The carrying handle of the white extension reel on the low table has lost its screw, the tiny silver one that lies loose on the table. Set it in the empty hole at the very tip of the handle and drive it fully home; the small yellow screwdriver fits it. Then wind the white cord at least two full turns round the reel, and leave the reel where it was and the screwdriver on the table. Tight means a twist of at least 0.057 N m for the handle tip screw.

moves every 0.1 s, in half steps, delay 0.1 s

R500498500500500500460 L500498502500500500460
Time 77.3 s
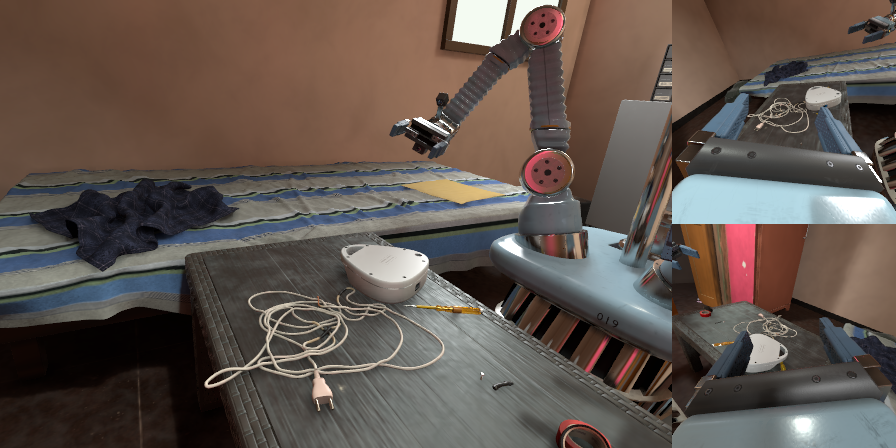C519 R546526474449507414419463545094e625460513 L578527333426507567564538567094e667477341

R491514495505500495460 L493508507501492494460
R478540485514498486460 L482526514504478483460
R462568475525496475465 L469544524507464473460
R454586470530494468500 L462556531508456467462
R449594466534494465500 L460562533507452463500
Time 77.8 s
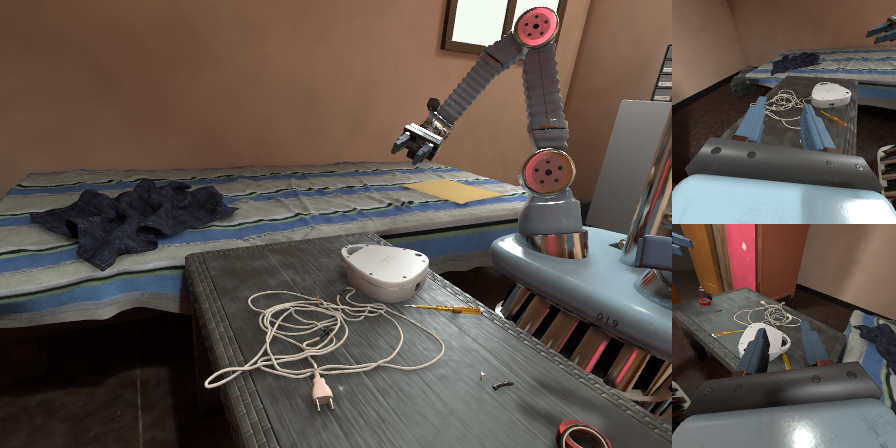C519 R539540469455529416412471537038e619461515 L571536338415518549552524582027e668473346

R449596466534496465500 L460564533507452461500
R452594468536496465500 L462564533507452461500
R452594468536496465500 L464566533507452461500
R450594470536496465500 L466566535507450461500
R450594468536496465500 L466568535507450461500
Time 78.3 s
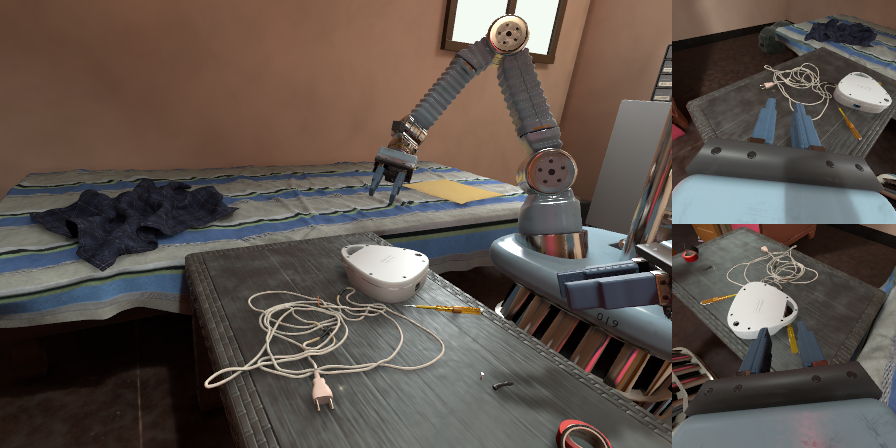C519 R528561462470559425405487528038e600468516 L563551344411541519524508597025e668469352

R456582473532496470500 L468566536507452463500
R465566478527496474500 L472566536507454463500e426490552
R476544485520498483500 L476560533508456465500e415486573
R487522494 L478554531506460467500e408488597
R498506498504500498500 L479546527506464471500e406492615
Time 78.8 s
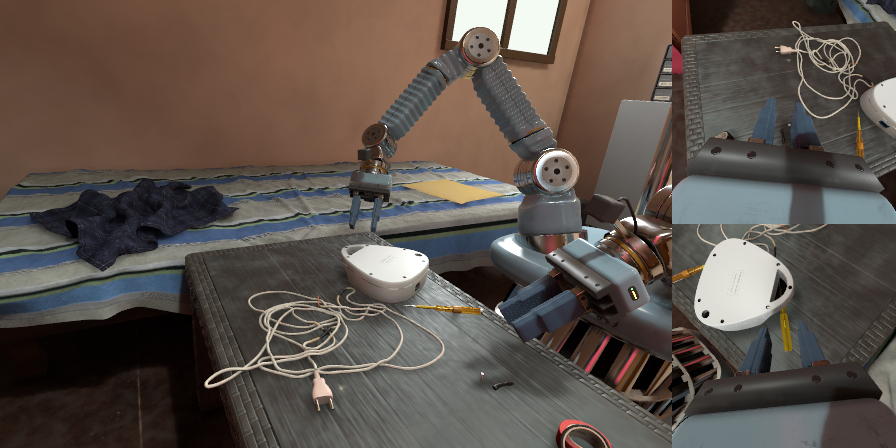C519 R520575457484577438403500524038e585475511 L556567352425566492489499599025e652466365

L481544523503468475500e407502625
R502496500 L482548518501472480500e412514612
L485554512500478486500e422526585
L493550507e438528552
L498538502500496498500e457524528
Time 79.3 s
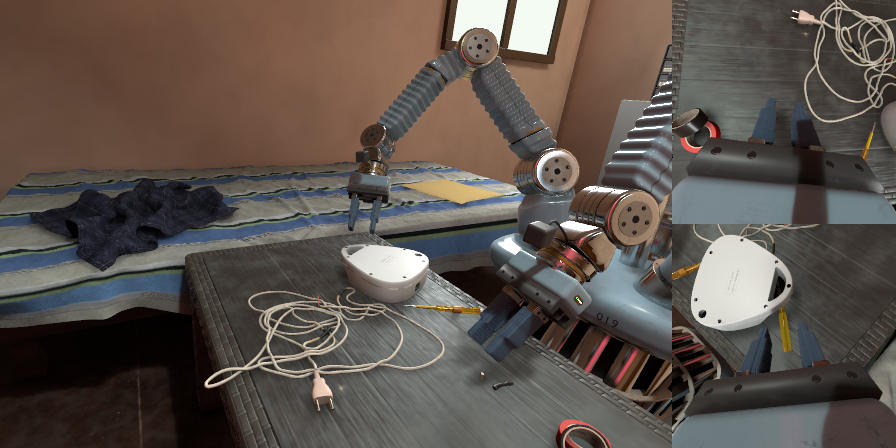C519 R520576457484577438403500524038e585475511 L553579356438576481470500595025e633470386

hold
L500504500
hold
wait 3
R502494498 L504494498
R502492498
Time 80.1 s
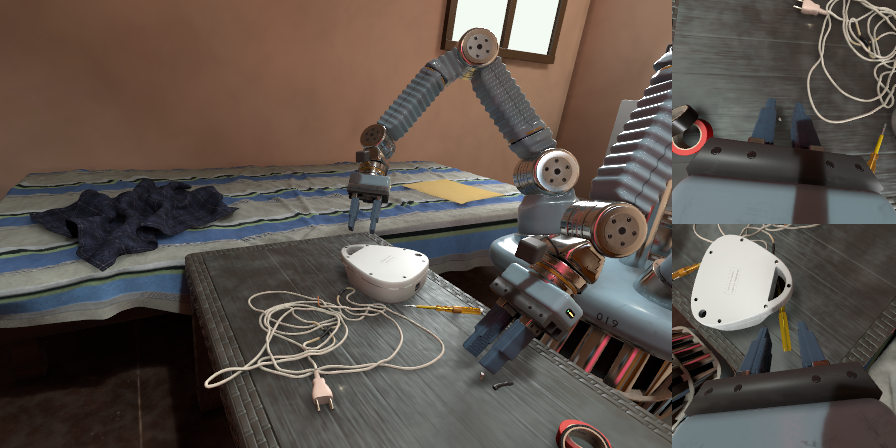C519 R520576457485577438403500524038e585475511 L553582357439577481470500595025e631471388

hold
hold
hold
R501522496 L500506500500500500492
R501546490500502500500 L500516500
R502564488 L502524500
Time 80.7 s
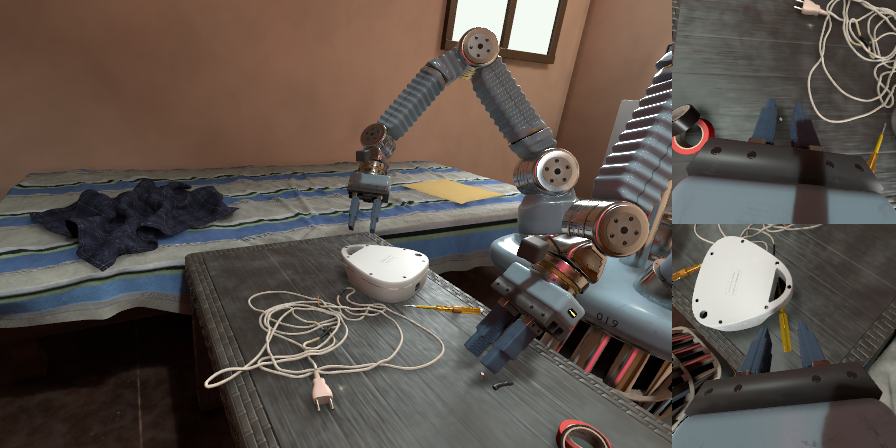C519 R520578457484577438403500524038e582476511 L553582356439577480470500595017e630472388

R500558488500504500500 L502522500e476516515
R501538494 L502514500e482512514
R501514496 Le491506509
hold
R502498500500500500462
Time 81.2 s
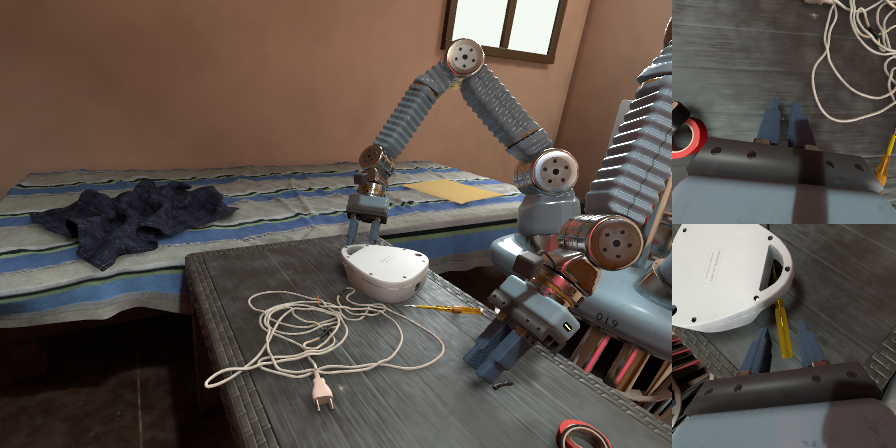C519 R520588455484577438403500526038e578481511 L553586356439577480470500595017e627474390

hold
hold
hold
L502496500500498500483
hold
